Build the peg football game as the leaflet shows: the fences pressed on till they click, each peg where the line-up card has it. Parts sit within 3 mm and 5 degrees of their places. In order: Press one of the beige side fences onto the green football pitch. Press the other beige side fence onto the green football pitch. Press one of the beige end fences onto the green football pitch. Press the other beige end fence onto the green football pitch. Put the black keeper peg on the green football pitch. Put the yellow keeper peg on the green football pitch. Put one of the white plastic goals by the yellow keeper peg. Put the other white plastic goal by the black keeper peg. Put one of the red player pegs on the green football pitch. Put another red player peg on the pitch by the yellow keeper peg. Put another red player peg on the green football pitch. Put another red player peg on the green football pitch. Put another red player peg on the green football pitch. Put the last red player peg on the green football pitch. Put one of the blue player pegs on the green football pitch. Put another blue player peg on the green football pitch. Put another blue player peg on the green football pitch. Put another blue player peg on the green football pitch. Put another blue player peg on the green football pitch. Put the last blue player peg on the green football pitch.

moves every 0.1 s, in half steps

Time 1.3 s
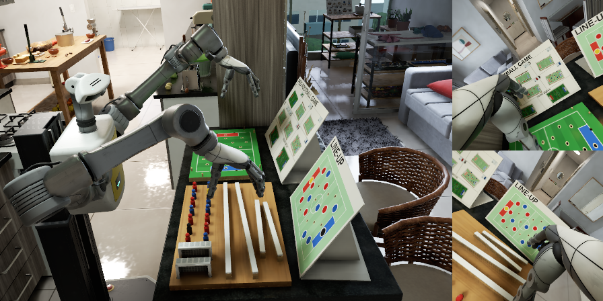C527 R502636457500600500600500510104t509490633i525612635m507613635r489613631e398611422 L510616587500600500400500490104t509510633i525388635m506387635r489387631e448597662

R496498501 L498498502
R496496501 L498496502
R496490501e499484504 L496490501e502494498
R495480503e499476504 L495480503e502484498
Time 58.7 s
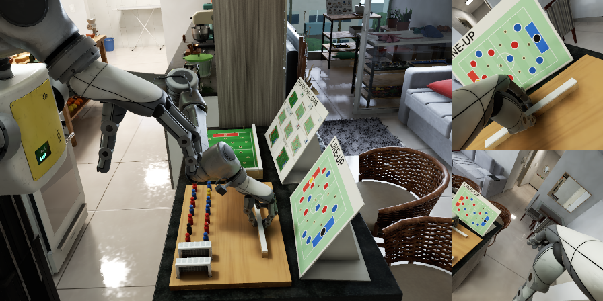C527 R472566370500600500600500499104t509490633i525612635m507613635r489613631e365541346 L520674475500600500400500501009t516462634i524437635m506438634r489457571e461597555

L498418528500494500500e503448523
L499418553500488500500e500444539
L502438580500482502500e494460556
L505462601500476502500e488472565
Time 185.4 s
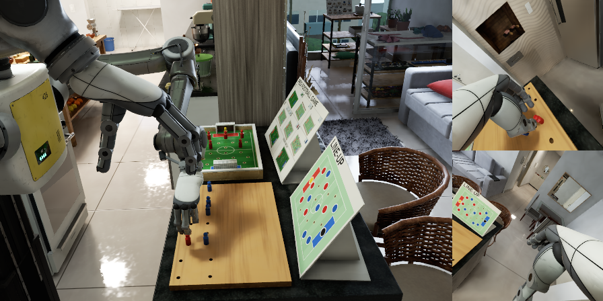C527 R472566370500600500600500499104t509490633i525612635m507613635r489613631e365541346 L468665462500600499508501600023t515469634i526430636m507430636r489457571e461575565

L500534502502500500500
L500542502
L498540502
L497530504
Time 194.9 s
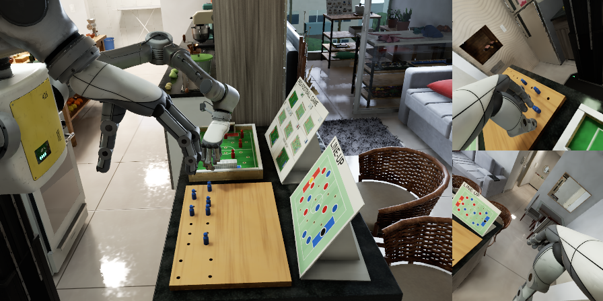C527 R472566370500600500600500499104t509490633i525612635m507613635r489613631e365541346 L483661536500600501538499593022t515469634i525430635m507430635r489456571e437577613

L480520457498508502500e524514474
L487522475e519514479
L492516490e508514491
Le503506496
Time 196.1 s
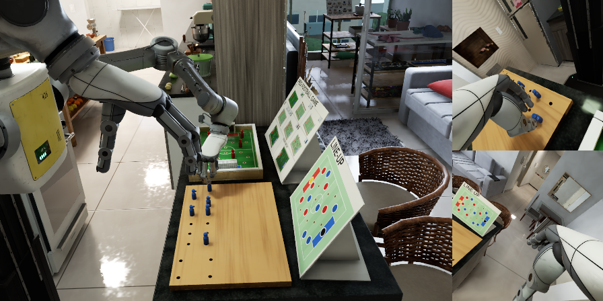C527 R472566370500600500600500499104t509490633i525612635m507613635r489613631e365541346 L481669529500600500542500591022t515469634i525430635m507430635r489456571e441582608

L498540502
L498530502
L498518502
L498506502
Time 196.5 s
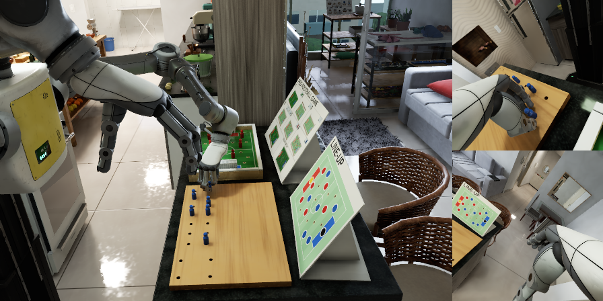C527 R472566370500600500600500499104t509490633i525612635m507613635r489613631e365541346 L481676529500600500542500591022t515469634i525430635m507430635r489456571e442586607

hold
L496500501
hold
hold
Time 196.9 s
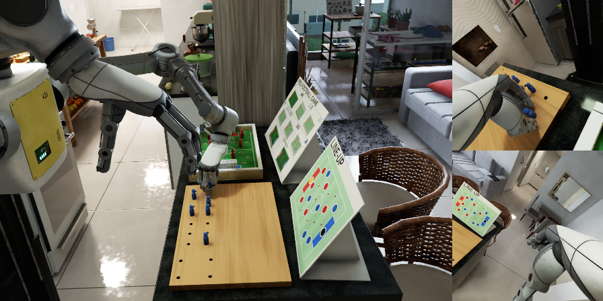C527 R472566370500600500600500499104t509490633i525612635m507613635r489613631e365541346 L481677529500600500542500591022t515469634i525430635m507430635r489456571e442586607

hold
L497498504
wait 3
Lt501496500i500503500m500504500
Lt501494500i500504500m500505500
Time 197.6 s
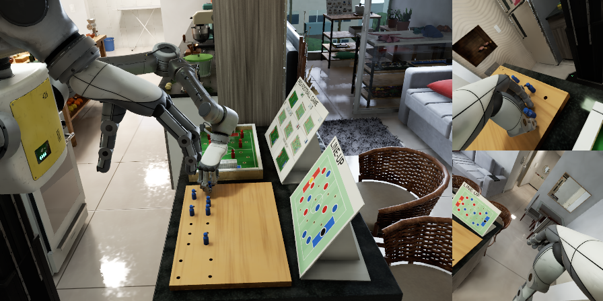C527 R472566370500600500600500499104t509490633i525612635m507613635r489613631e365541346 L481677529500600500542500591020t516468634i525431635m507431636r489456571e442586608

Li500504500m500505500
Lt501495500i500504500m500505500
Lt501495500i500504500m500505500
Lt501495500i500505500m500506500
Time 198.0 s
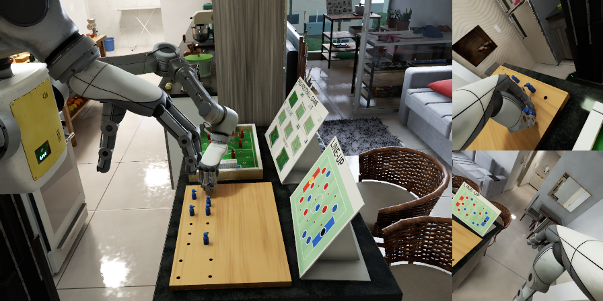C527 R472566370500600500600500499104t509490633i525612635m507613635r489613631e365541346 L481677529500600500542500591009t516462635i525436635m507438636r489456571e442586608

Lt500497499i500501500m500502499
Lt501493497i500502499m500503498r500500498
L497484504t501492497r500500497
L497454504t501491497i499505498m500504498r500500497e499472504
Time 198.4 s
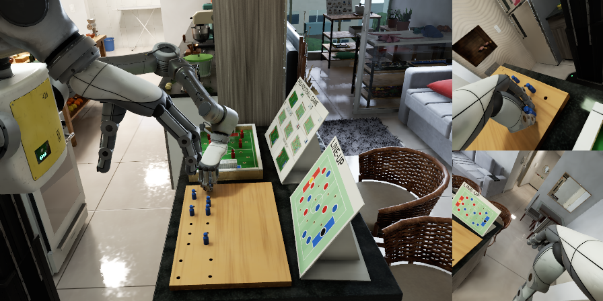C527 R472566370500600500600500499104t509490633i525612635m507613635r489613631e365541346 L481675529500600500542500591007t517460634i526435636m507439635r489456569e442586608

L499430516t501493498i499506498r500500497e489456512
L500422539t501493498r500500497e479458524
L503432566t501493498r500500497e468468534
L506452589e464478537
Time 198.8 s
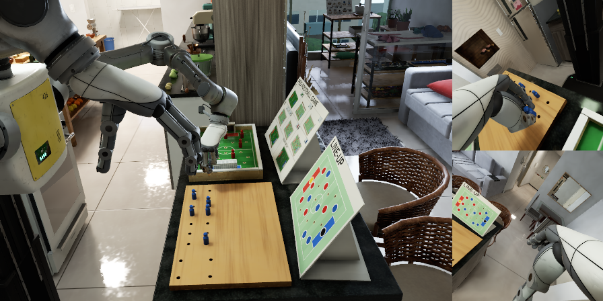C527 R472566370500600500600500499104t509490633i525612635m507613635r489613631e365541346 L482660537501600500542500591006t517460634i526436635m507439635r489456565e436576614

L507474606t501492498r500499497e462488537
L506486608e464498533
L506492608e465498530
L506498608t501492498r500499499e473500523
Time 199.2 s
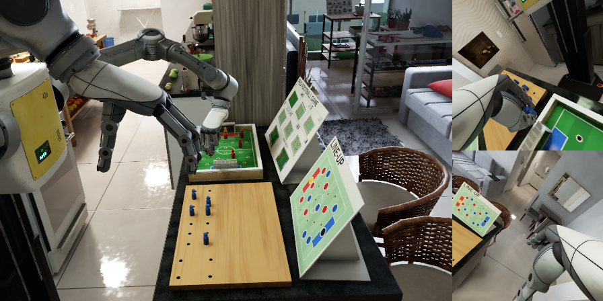C527 R472566371500600500600500499104t509490633i525612635m507613635r489613631e365541346 L483656560500600499542500591006t517460634i526436635m507439635r489455562e427574622

L506498608e473504521
L506498608e480506516
L506500608e485506511
L506500608e490508508
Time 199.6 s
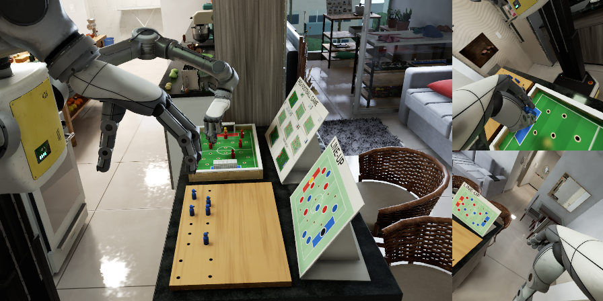C527 R472566371500600500600500499104t509490633i525612635m507613635r489613631e365541346 L485656583500600499542501591006t517460634i526436635m507439635r489454562e421574627

L506502608e493510505
L506504609e504514501
L505512605e509518496
L505522601
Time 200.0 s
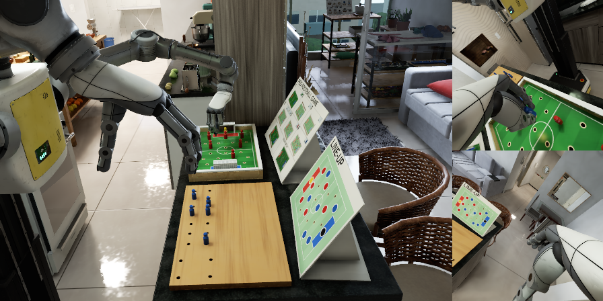C527 R472566371500600500600500499104t509490633i525612635m507613635r489613631e365541346 L486657607500600499542501591006t517460634i526436635m507439635r489454562e420577628

L504534587
L501548564
L500552539
L499548516
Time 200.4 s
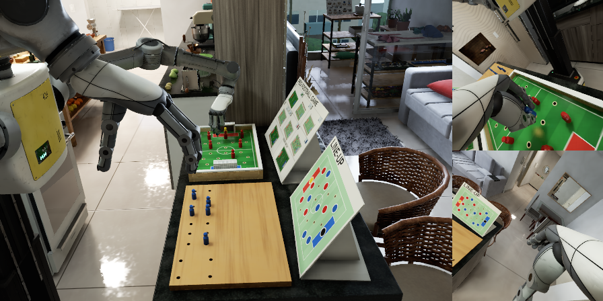C527 R472566371500600500600500499104t509490633i525612635m507613635r489613631e365541346 L487666621500600499542501591006t517460634i526436635m507439635r489454562e424585626

L497532504
L498512502
hold
hold
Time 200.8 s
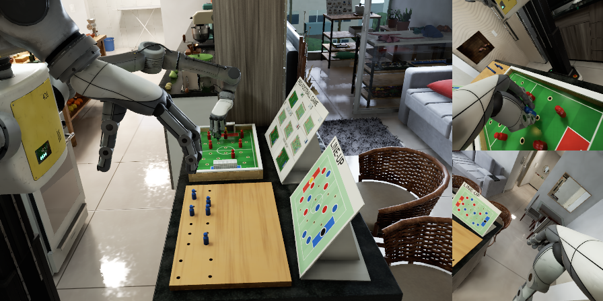C527 R472566371500600500600500499104t509490633i525612635m507613635r489613631e365541346 L487671622500600500542500591006t517460634i526436635m507439635r489454562e425588625

hold
hold
hold
L499498496
hold
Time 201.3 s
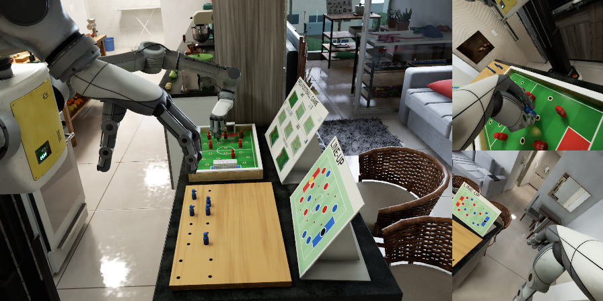C527 R472566371500600500600500499104t509490633i525612635m507613635r489613631e365541346 L488671622500600500542500591006t517460634i526436635m507439635r489454562e425588625

L496498497
hold
Li498506498m500503499
hold
L498502502
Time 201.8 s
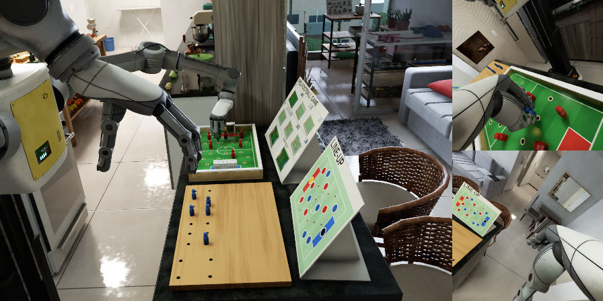C527 R472566371500600500600500499104t509490633i525612635m507613635r489613631e365541346 L488671621500600500542500591006t517460634i526436635m507439635r489454562e425587625

L498508502
L498512500e515508489
L498514500
L498518500
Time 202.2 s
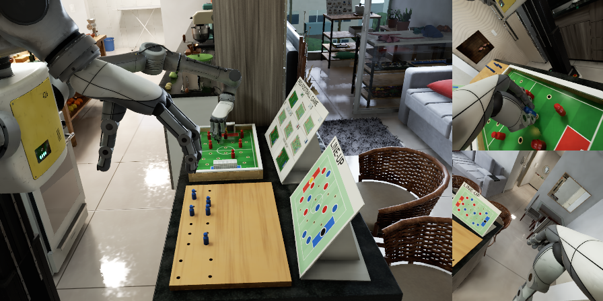C527 R472566371500600500600500499104t509490633i525612635m507613635r489613631e365541346 L488674622500600500542500591006t517460635i525436635m507439635r489454562e426589624

L496520499
L498510500
hold
hold
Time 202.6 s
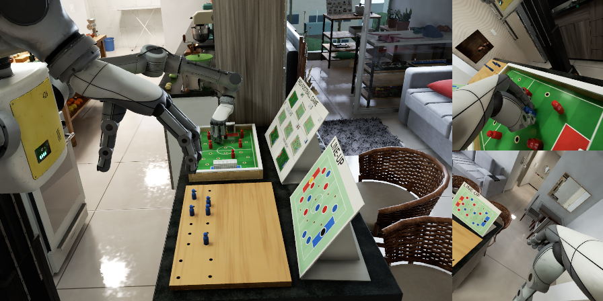C527 R472566371500600500600500499104t509490633i525612635m507613635r489613631e365541346 L488676622500600500542500591006t517460635i525436635m507440635r489454562e427590623

hold
Lt501494498i499505499m500501500
Lt500498500i500502500
Lt500501500i500499500m500499500
hold
Lt500501500m500499500
Li500499500m500498500
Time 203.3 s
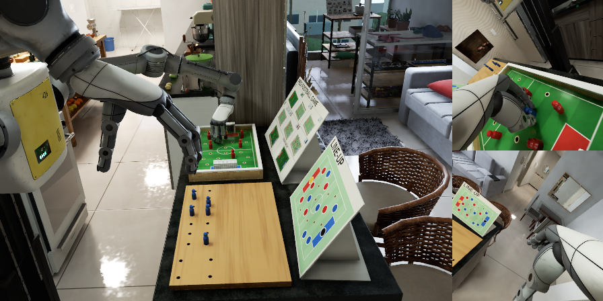C527 R472566371500600500600500499104t509490633i525612635m507613635r489613631e365541346 L488676622500600500542500591009t516462635i526435636m507438635r489454562e427591623

Lt500503500i500497500m500496500
Lt499506500i500493500m500491500r500501503
Lm500493500r500501506
Li500498500r500501506
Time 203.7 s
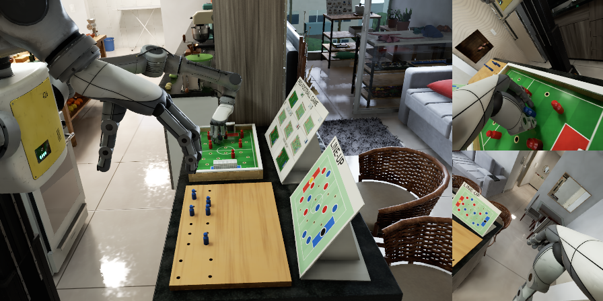C527 R472566371500600500600500499104t509490633i525612635m507613635r489613631e365541346 L488677622500600500542500591022t516467635i526428636m507430635r489455565e426591623

Lt500501499i500501500r500501505
Li500502500r500501504
L496494499m500501500
L496468497
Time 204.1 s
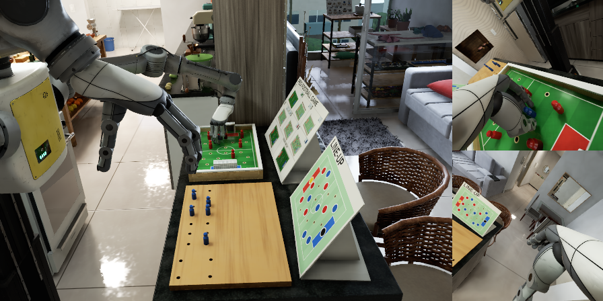C527 R472566371500600500600500499104t509490633i525612635m507613635r489613631e365541346 L488676622500600500542500591022t515468634i526430636m507430635r489457571e426590623

L496438491
L491428465500498500500
L483434433500496500500e478446518
L480452410498496500500
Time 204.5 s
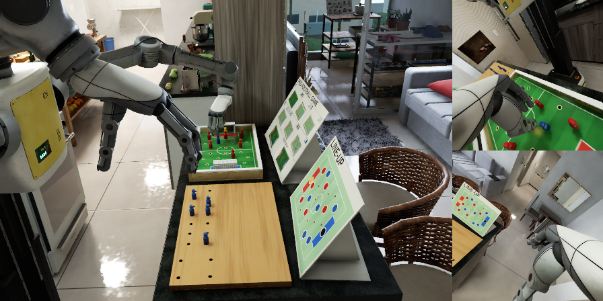C527 R472566371500600500600500499104t509490633i525612635m507613635r489613631e365541346 L486663614500600501540499591022t515468634i526430636m507431635r489457571e421580628

L477472397498496502500
L478486391498494502500
L480492392498494500500e498486500
L478496391498494500500e505488495
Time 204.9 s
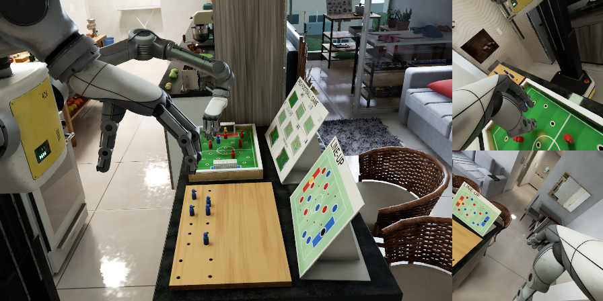C527 R472566371500600500600500499104t509490633i525612635m507613635r489613631e365541346 L482659591500600501537499593022t515468634i526430636m507431635r489457571e417575629

L476498391498494500500e514492491
L476500391498494500500
L476498391498494500500
L476500391
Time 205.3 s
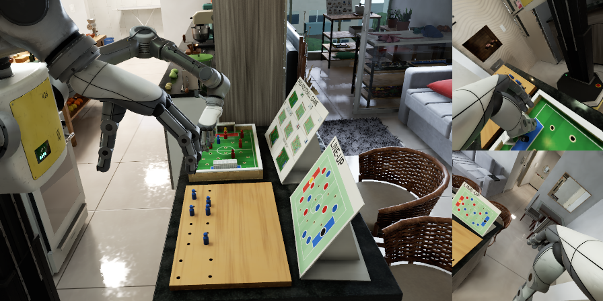C527 R472566371500600500600500499104t509490633i525612635m507613635r489613631e365541346 L478659567500600501533499594022t515468634i526430636m507431635r489457571e420573628

L476500391498496500500e534502476
L478500391498494500500e537494471
L478500391496494499500e544498464
L476502391498494500500
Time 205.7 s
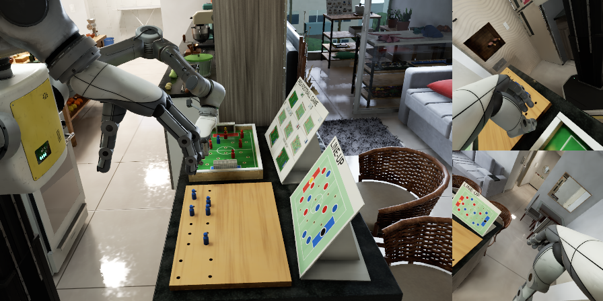C527 R472566370500600500600500499104t509490633i525612635m507613635r489613631e365541346 L473659543500600501529500596022t515468634i526430636m507431635r489457571e427572622

L477506395498494500500
L478512408
L483516423498496500500e542506458
L487522444
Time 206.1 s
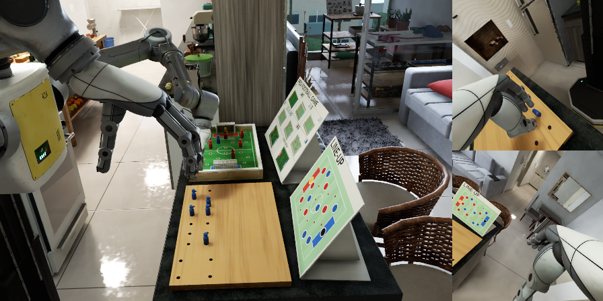C527 R472566370500600500600500499104t509490633i525612635m507613635r489613631e365541346 L469662523499600501526500597022t515468634i526430636m507431635r489457571e437573613

L491526465498498498500
L495518485
hold
hold
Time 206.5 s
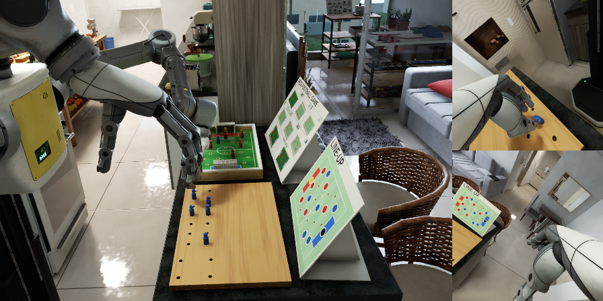C527 R472566370500600500600500499104t509490633i525612635m507613635r489613631e365541346 L468665518500600500525500597022t515468634i526430636m507431635r489457571e440575610

hold
L498498502
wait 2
L497498504
hold
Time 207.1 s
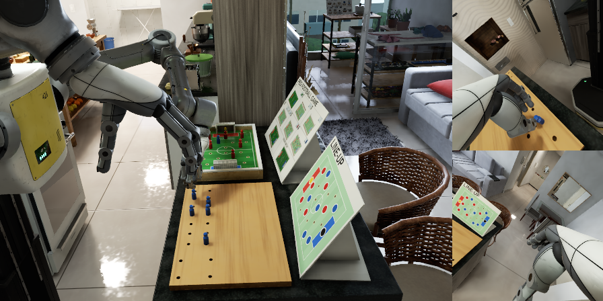C527 R472566370500600500600500499104t509490633i525612635m507613635r489613631e365541346 L468665518500600500525500597022t515468634i526430636m507431635r489457571e440575610

L497500504
hold
hold
L500516502
L500534502
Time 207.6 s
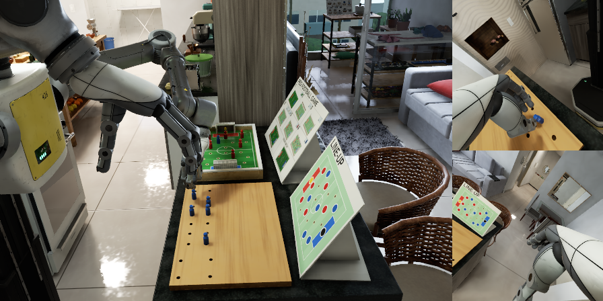C527 R472566370500600500600500499104t509490633i525612635m507613635r489613631e365541346 L468667518500600500525500597022t515468634i526430636m507431635r489457571e440576610

L498542502
L498540502
L498530502e508520491
L498518502e506508493
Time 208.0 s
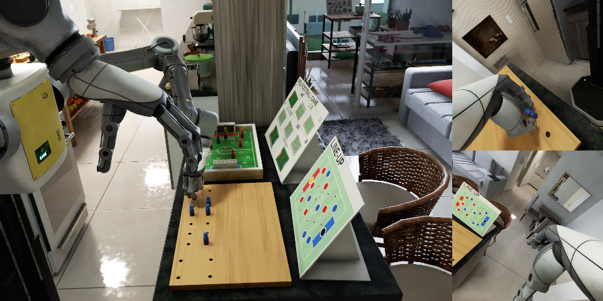C527 R472566370500600500600500499104t509490633i525612635m507613635r489613631e365541346 L469675518500600500525500597022t515468634i526430636m507431635r489457571e441581608

L496508501
hold
hold
hold
Lt500498500i500504500m500504500
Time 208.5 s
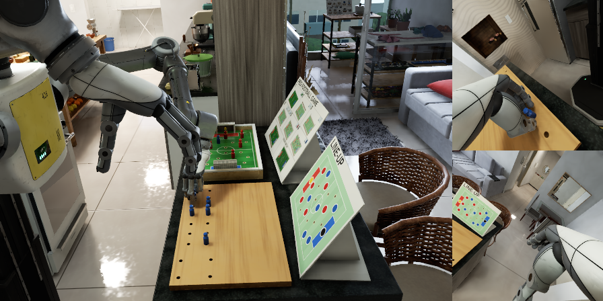C527 R472566370500600500600500499104t509490633i525612635m507613635r489613631e365541346 L468677518500600500525500597022t515468634i526430636m507431635r489457571e442582608

Lt501496500i500506500m500505500
Li500506500m500505500
Lt501497501i500506500m500505500
Lt500497501i500506500m500505500
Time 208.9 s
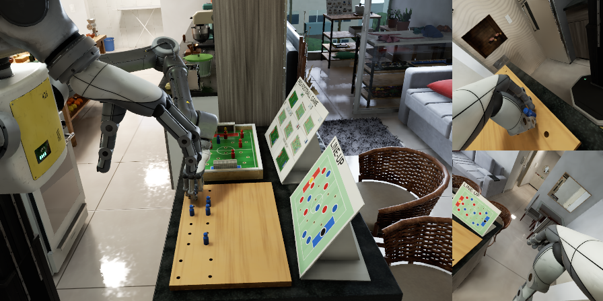C527 R472566370500600500600500499104t509490633i525612635m507613635r489613631e365541346 L469677518500600500525500597011t516464634i526437636m507437636r489457571e442581608

Lt501496500i500506500m500506500
Lt500498499i500502499m500501499
Lt501493498i499503498m499502498r500500499
Lt501490497i499503498m499503498r500500497
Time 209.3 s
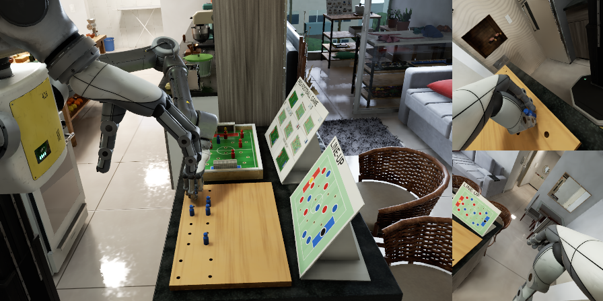C527 R472566370500600500600500499104t509490633i525612635m507613635r489613631e365541346 L469677518500600500525500597008t516464635i526440636m507439635r489457571e442581608

Lt501491498
L497482504t501493498i499505499r500500497
L499452504t500493498r500500497
L503430517t500493498r500500497
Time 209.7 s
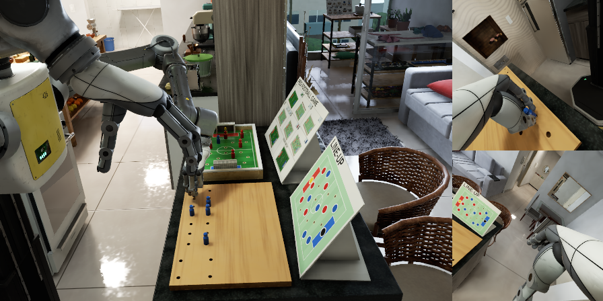C527 R472566370500600500600500499104t509490633i525612635m507613635r489613631e365541346 L469672518500600500525500597006t516462634i526439636m506440635r490457567e441579609

L510422541e472460529
L519432567t500493498i498505498r500499497e464468535
L526454589e457482542
L532476603e459498538
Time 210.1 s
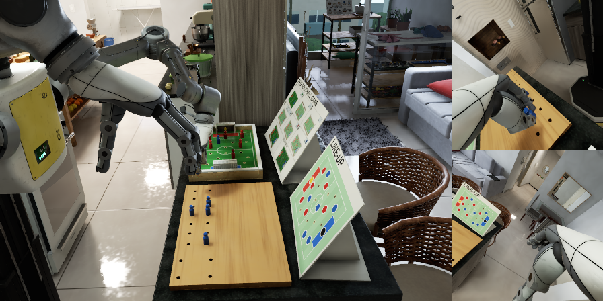C527 R472566370500600500600500499104t509490633i525612635m507613635r489613631e365541346 L473658532501600500525500597006t516462634i526439636m506440635r489456563e432572618

L533488605t500493498r500499499e465502531
L533494605t500493498e472506525
L533498605t500493498e477508520
L533498607t500493498e483508515
